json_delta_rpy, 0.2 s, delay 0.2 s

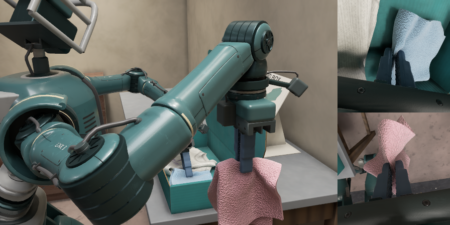R 387 -386 241, -1 0 -100, 0 -100 0, 8. L 400 0 28, 1 -52 -85, -4 -85 52, 8. Base. Camera 148 -862 497, 22 93 -29, 97 -24 -4

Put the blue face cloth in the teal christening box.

{"right": {"grip": 0.04}, "left": {"position": {"x": 0.1, "y": 0.0, "z": 0.6}, "rotation": {"roll": -0.2, "pitch": 0.0, "yaw": 0.0}, "grip": 0.20}}
